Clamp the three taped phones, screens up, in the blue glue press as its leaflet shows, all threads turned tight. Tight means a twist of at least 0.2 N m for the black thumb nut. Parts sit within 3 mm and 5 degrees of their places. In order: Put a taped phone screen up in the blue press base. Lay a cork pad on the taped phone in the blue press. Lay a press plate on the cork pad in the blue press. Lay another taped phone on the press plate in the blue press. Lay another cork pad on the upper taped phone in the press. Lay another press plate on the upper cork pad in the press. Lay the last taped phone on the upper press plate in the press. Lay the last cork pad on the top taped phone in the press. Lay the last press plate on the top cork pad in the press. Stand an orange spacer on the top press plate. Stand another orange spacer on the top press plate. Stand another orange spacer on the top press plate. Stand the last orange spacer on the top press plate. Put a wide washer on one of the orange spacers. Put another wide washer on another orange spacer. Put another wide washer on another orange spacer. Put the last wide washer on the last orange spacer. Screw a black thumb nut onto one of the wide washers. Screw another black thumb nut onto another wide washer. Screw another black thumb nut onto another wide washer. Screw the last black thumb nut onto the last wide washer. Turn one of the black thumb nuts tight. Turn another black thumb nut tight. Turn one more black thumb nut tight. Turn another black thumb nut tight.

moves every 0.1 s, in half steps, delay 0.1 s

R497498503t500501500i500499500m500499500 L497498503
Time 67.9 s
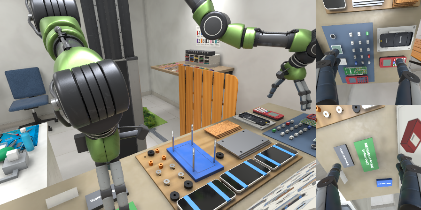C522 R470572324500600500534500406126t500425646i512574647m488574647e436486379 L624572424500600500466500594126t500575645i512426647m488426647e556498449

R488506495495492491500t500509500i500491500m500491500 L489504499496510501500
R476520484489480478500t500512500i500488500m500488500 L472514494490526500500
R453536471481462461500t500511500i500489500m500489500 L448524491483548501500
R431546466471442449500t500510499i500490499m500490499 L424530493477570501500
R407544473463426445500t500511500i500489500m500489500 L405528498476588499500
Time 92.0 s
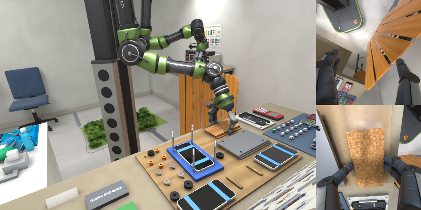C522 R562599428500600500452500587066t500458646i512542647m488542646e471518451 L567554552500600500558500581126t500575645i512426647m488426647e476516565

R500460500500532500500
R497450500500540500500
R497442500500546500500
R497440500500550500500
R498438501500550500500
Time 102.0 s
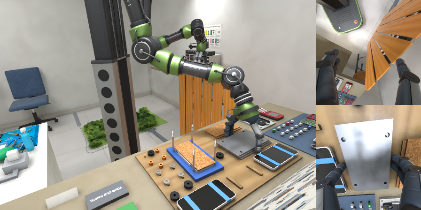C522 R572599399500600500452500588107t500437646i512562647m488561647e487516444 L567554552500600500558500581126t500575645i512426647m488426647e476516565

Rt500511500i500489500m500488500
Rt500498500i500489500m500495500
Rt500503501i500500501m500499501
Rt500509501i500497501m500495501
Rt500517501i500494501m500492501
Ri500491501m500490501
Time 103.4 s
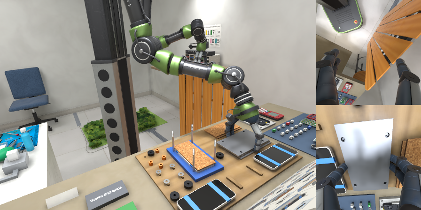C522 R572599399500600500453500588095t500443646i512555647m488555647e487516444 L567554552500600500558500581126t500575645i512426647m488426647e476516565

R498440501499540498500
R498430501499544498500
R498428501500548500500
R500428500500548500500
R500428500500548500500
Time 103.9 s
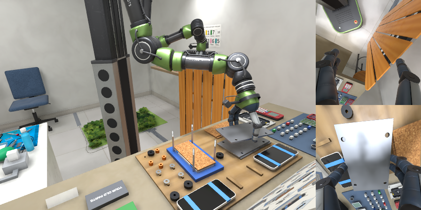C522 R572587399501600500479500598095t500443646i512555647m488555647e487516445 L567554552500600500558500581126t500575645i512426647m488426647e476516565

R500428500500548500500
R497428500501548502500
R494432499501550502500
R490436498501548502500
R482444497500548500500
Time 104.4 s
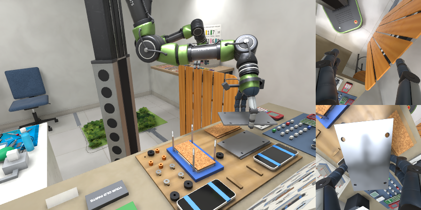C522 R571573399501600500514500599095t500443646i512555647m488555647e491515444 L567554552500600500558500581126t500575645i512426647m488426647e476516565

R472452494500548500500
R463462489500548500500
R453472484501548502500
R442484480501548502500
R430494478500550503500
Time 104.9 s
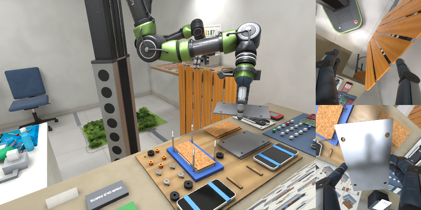C522 R565565397501600500546500589095t500443646i512555647m488555647e492514443 L567554552500600500558500581126t500575645i512426647m488426647e476516565

R420506475498550501500
R409514471498548501500
R401522468500548500500
R395530467501548502500
R395532467500548500500
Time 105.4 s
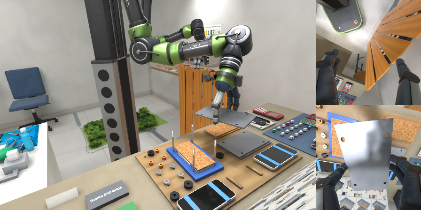C522 R548567391501600500574500568095t500443646i512555647m488555647e485516443 L567554552500600500558500581126t500575645i512426647m488426647e476516565

R399532469500544500500
R414526475500536500500
R435520481500528500500
R460510489
R481504495498508501500
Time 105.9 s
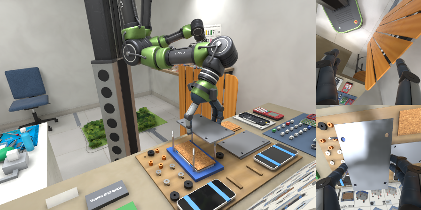C522 R531574385501600500589499545095t500443646i512555647m488555647e477517445 L567554552500600500558500581126t500575645i512426647m488426647e476516565

hold
hold
hold
hold
hold
R483496496
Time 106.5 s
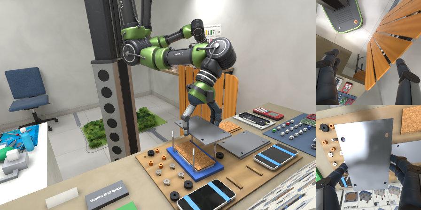C522 R529574385500600500590500544095t500443646i512555647m488555647e477517446 L567554552500600500558500581126t500575645i512426647m488426647e476516565

R469496487
R458498483
R458500483
R470508489
R482514494
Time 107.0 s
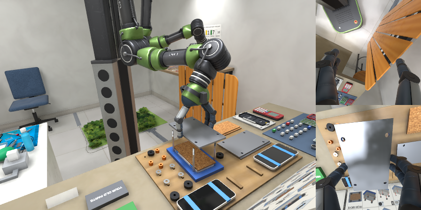C522 R523574382500600500590500544095t500443646i512555647m488555647e474517447 L567554552500600500558500581126t500575645i512426647m488426647e476516565

R493518498
R498518501
hold
R498504501
R498500501500500500500
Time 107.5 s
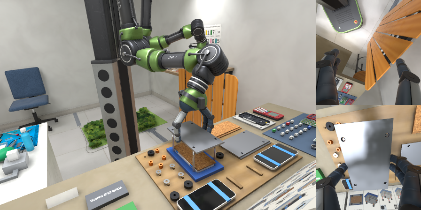C522 R522578381500600500590500544095t500443646i512555647m488555647e474517447 L567554552500600500558500581126t500575645i512426647m488426647e476516565

hold
hold
R498496501
R498506501
R498522501
R497542503
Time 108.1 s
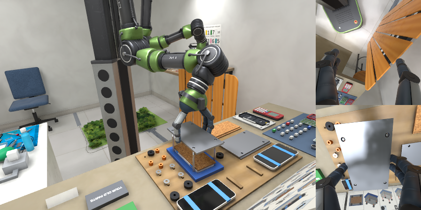C522 R522579381500600500590500544095t500443646i512555647m488555647e474517447 L567554552500600500558500581126t500575645i512426647m488426647e476516565

R498556501
R498562501
R498560501
R498552501
R498540501
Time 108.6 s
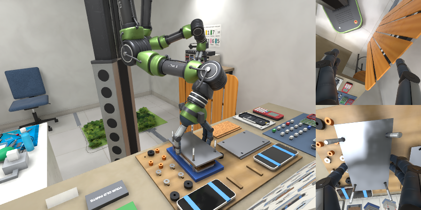C522 R522591381500600500590500544095t500443646i512555647m488555647e475517446 L567554552500600500558500581126t500575645i512426647m488426647e476516565

R498528501t500507501i500495501m500494501
R497514503t500499500i500500501m500500501
Rt500498500i500502500m500502500
Rt500497500i500502500m500502500
Rt500497500i500503500m500503500
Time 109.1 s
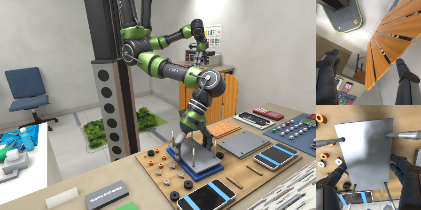C522 R522595382500600500590500544099t500441645i512557647m488557647e476517445 L567554552500600500558500581126t500575645i512426647m488426647e476516565

Rt500496500i500504500m500505500
Rt500498500i500504500
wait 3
R498474501500492500500
R500448500500484500500t500504500i500497500m500497500
R506414501500472500500t500512500i500489500m500489500
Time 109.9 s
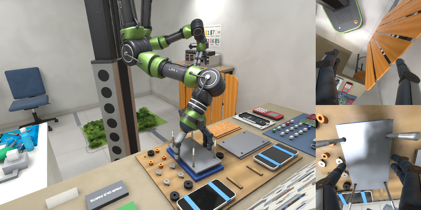C522 R522594382500600500589500545107t500438646i512561647m488561647e476517445 L567554552500600500558500581126t500575645i512426647m488426647e476516565

R513394500500464500500t500512500m500489500
R526388500500458500500t500511500i500489500m500489500
R538394499500454500500t500502500i500499500m500499500
R556412498500452500500t500507500i500496500m500495500
R570430497500450500500t500501500i500501500m500500499
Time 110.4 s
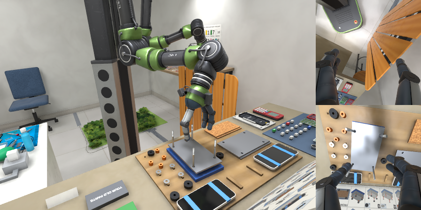C522 R527574381500600500574500567082t500450646i512550647m488550647e473517448 L567554552500600500558500581126t500575645i512426647m488426647e476516565

R584450495500450500500t500506500i500496500m500496500
R594466495500450500500t500499500i500498500
R604478494500450500500t500504500m500496501
R610486495500452500500t500498500i500498500m500499500
R613490495502452499500
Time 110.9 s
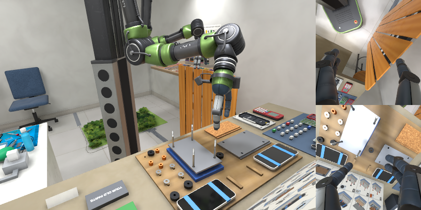C522 R545565380499600500546500589074t500455646i512547647m488546647e480517444 L567554552500600500558500581126t500575645i512426647m488426647e476516565

R614492497502452499500t500498500
R613492495500450497500
R610496495499450498500
R604502494499450498500
R596512496499452498500
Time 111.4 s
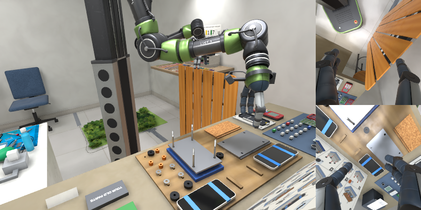C522 R569564379499600500513500599076t500453646i512546647m488546647e494513438 L567554552500600500558500581126t500575645i512426647m488426647e476516565

R586524497500452497500
R576536497500452497500
R563550497500452497500
R550564498500452497500
R537576498500452497500
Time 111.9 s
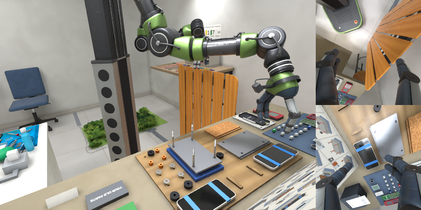C522 R585571378499600500479500598076t500453646i512546647m488546647e504509434 L567554552500600500558500581126t500575645i512426647m488426647e476516565

R524584501500454497500
R513576500499462498500
R503564500499472498500
R498540501
hold
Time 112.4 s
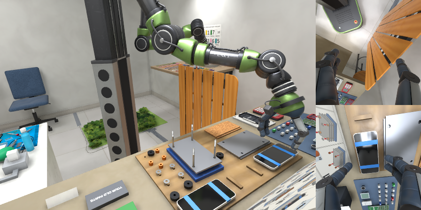C522 R590586377499600500453500588076t500453646i512546647m488546647e508507432 L567554552500600500558500581126t500575645i512426647m488426647e476516565

R498504501
hold
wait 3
R498516501500498500500
R498534501
R498552501
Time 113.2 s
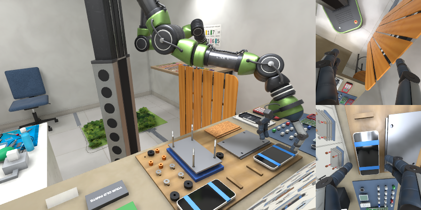C522 R590588377500600500451500587076t500453646i512546647m488546647e508506431 L567554552500600500558500581126t500575645i512426647m488426647e476516565

R500556500
R499550498
R500540500
R497524503
R497510503
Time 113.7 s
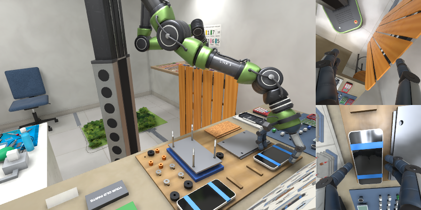C522 R590598377500600500451500587076t500453646i512546647m488546647e513503428 L567554552500600500558500581126t500575645i512426647m488426647e476516565

hold
Rt500504500i500497500m500496500
Rt500512500i500489500m500488500
Rm500488500
Rt500499500i500489500m500489500
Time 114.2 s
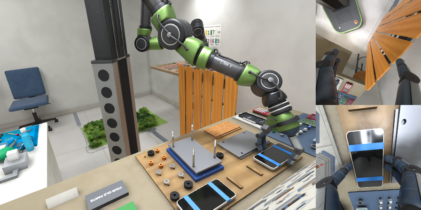C522 R590600377500600500451500587069t500457646i512543647m488542647e514502428 L567554552500600500558500581126t500575645i512426647m488426647e476516565

Rt500503499i500499499m500498499
Rt500508499i500497499m500496499
Rt500514498i500497499m500497499
Rt500512499m500494500
Rt500511499i500492499m500491499
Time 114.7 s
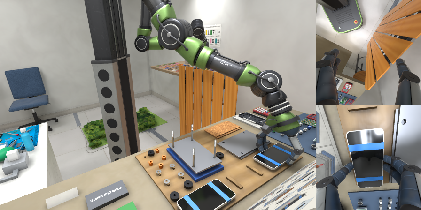C522 R590600377500600500451500587066t500458645i512541647m488541646e514502428 L567554552500600500558500581126t500575645i512426647m488426647e476516565

Ri500491499
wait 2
R498490501500508500500
R498480501500518500500
R498468501500528500500
R498462501500538500500
R498456501500544500500
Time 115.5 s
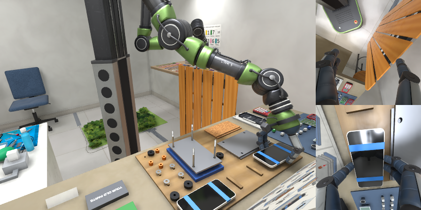C522 R590598377500600500458500591065t500459645i512541646m488541646e514503429 L567554552500600500558500581126t500575645i512426647m488426647e476516565

R498452501500546500500
R498450501500546500500
R498452501500546500500
R498452501500548500500
R498452501500548500500
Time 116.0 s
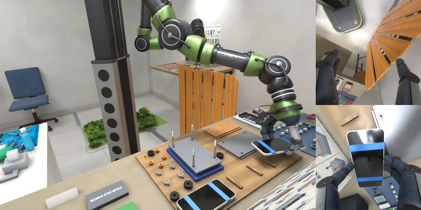C522 R590589377500600500488500599065t500459645i512541646m488541646e515503430 L567554552500600500558500581126t500575645i512426647m488426647e476516565

R497452500498548501500
R496454501498548501500
R488454502500548500500
R477458503501548502500
R460460505501546502500
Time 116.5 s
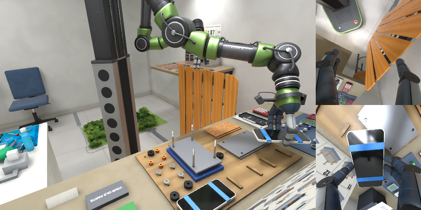C522 R590580377501600500522500598065t500459645i512541646m488541646e517501430 L567554552500600500558500581126t500575645i512426647m488426647e476516565

R443464506501546502500
R423470507500546500500
R404474509500548500500
R385480512500546500500
R374484514501544502500
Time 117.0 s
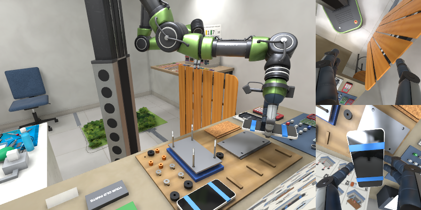C522 R578573378501600500553500585065t500459645i512541646m488541646e510506431 L567554552500600500558500581126t500575645i512426647m488426647e476516565

R367488514501542502500
R364490514501542502500
R362492515501540502500
R362494515501540502500
R367498514500538503500
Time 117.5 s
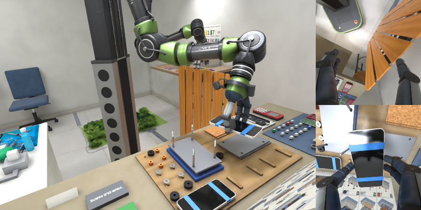C522 R552571381501600500576499565065t500459645i512541646m488541646e491514438 L567554552500600500558500581126t500575645i512426647m488426647e476516565

R375502512500536503500
R400508510498530501500
R427514509500522500500
R460512505
R481508502
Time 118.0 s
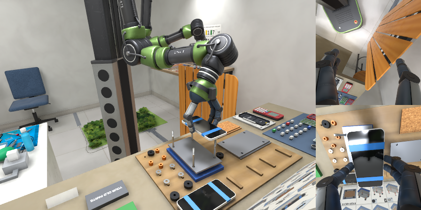C522 R529572383501600500589499545065t500459645i512541646m488541646e477517445 L567554552500600500558500581126t500575645i512426647m488426647e476516565

hold
hold
hold
hold
hold
R487498497
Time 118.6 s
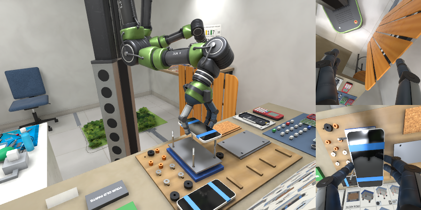C522 R527573383500600500590500544065t500459645i512541646m488541646e476517446 L567554552500600500558500581126t500575645i512426647m488426647e476516565

R478498492
R470500489
R471502490
R479516494
R487536497
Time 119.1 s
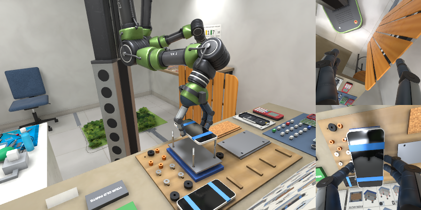C522 R523574382500600500590499544065t500459645i512541646m488541646e474517447 L567554552500600500558500581126t500575645i512426647m488426647e476516565

R494560499
R497576503
R498574501
R498564501
R498548501
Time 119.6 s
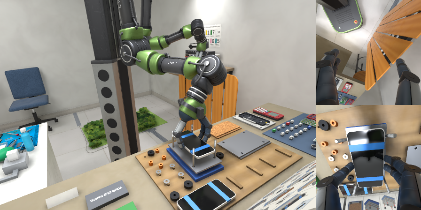C522 R522587381500600500590500544065t500459645i512541646m488541646e474517447 L567554552500600500558500581126t500575645i512426647m488426647e476516565

R498536501t500508500i500494500m500493500
Rt500503500i500498500m500498500
R498508501t500499500i500501500m500501500
Rt500498500i500502500m500502500
Rt500497500i500504500m500504500
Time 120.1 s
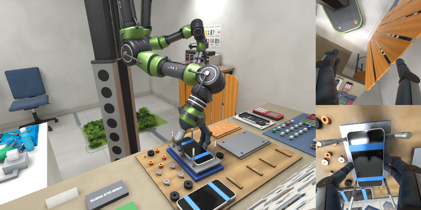C522 R522592381501600500590499544067t500457645i512542646m488542646e475517446 L567554552500600500558500581126t500575645i512426647m488426647e476516565

Rt500496500i500505500m500504500
Rm500504500
Rt500496500i500505500m500504500
Rt500498500
Rm500504500
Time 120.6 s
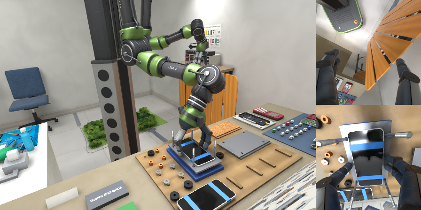C522 R522592381501600500590499544075t500453645i512545646m488545646e475517446 L567554552500600500558500581126t500575645i512426647m488426647e476516565

Ri500503500
Ri500503501
Rt500501500
hold
Rm500499500
Rm500498500
hold
R497490503500496503500i500503500
R497468503500488503500
R501436504498478501500t500497500i500504500m500501500
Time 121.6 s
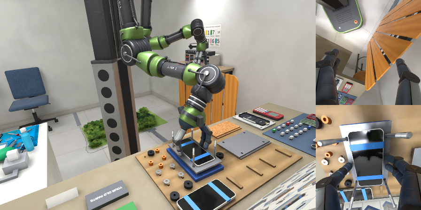C522 R522592381501600500590499545077t500454645i512548647m488547646e475517446 L567554552500600500558500581126t500575645i512426647m488426647e476516565

R505404509498466501500i500501500
R511390517500458500500i500499500
R516392526500454500500t500499500
R526406535500452500500
R534424544500452500500
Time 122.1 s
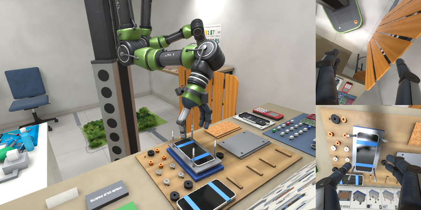C522 R524573384500600500576500565080t500451645i512549647m488547646e471518450 L567554552500600500558500581126t500575645i512426647m488426647e476516565

R545444554500450500500
R552462563500452500500
R559476571500450500500
R564486577502452499500
R566494583502450499500
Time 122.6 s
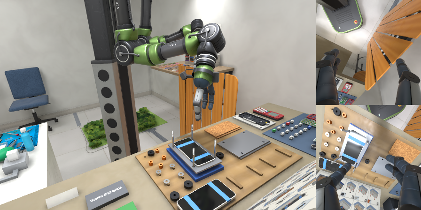C522 R534564396500600499549501587080t500451645i512549647m488548646e468518452 L567554552500600500558500581126t500575645i512426647m488426647e477516565

R569498583502452499500
R569500583502450499500
R566502580502452499500
R564508577502452499500
R559516571502452499500
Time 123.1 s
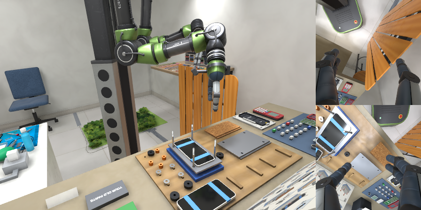C522 R548563412500600500516500599080t500451645i512549647m488548646e468518452 L567554552500600500558500581126t500575645i512426647m488426647e477516565

R552528563502450499500
R544538557502450499500
R538550549502450499500
R533560540502452499500
R525572531502452499500
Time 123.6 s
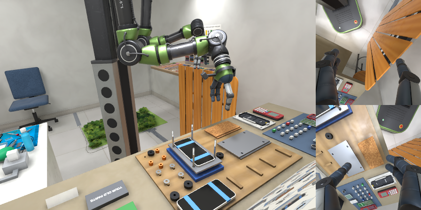C522 R559570424499600500481500598080t500451645i512549647m488548646e470518452 L567554552500600500558500581126t500575645i512426647m488426647e476516565

R516582523500454497500
R510580515500460497500
R504570507499468498500
R500548503500478500500
hold
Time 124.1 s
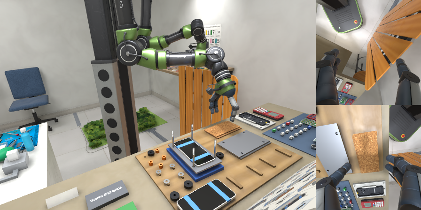C522 R562586428499600500454500589080t500451645i512549647m488548646e469518452 L567554552500600500558500581126t500575645i512426647m488426647e476516565

R497510500
R497502500500498497500
hold
hold
R498498501500500500500
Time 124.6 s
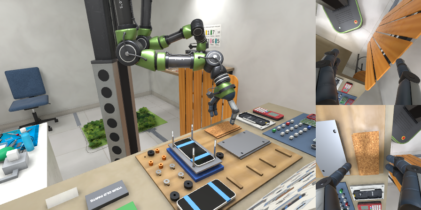C522 R562588428500600500450500587080t500451645i512549647m488548646e469518452 L567554552500600500558500581126t500575645i512426647m488426647e476516565

hold
hold
hold
R500516500500502500500
R500536500
R500552500
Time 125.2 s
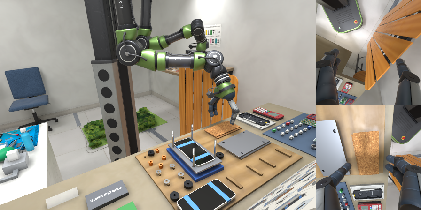C522 R562589428500600500451500587080t500451645i512549647m488548646e469518452 L567554552500600500558500581126t500575645i512426647m488426647e476516565

R498558501500502500500
R498550501
R498540501
R498524501
R497512500
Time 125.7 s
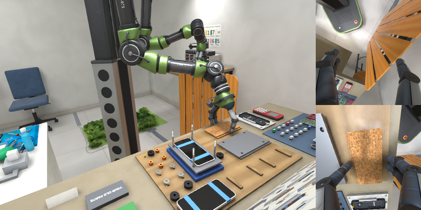C522 R563599428499600500452500588080t500451645i512549647m488548646e472518451 L567554552500600500558500581126t500575645i512426647m488426647e476516565

hold
Rt500505500i500496500m500495500
Rt500512500i500488500m500487500
Rt500512500
Rt500512500i500488500m500488500
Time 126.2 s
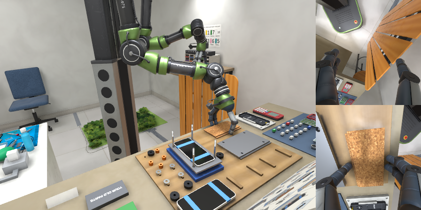C522 R562600428500600500452500588073t500455645i512547646m488543646e473518451 L567554552500600500558500581126t500575645i512426647m488426647e476516565

Rt500501500i500501500m500499500
Rt500504500i500498500m500496500
Rt500506500i500497500m500495500
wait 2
R498490501500508500500t500506499
R498478501500518500500
R498462501499532498500
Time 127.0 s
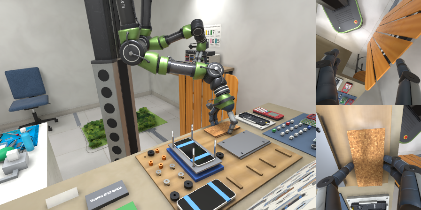C522 R562600428500600500454500589066t500458645i512542647m488541647e473518451 L567554552500600500558500581126t500575645i512426647m488426647e476516565

R498450501499542498500
R498442501500548500500
R498438501500550500500
R500438500500550500500
R500438500500550500500
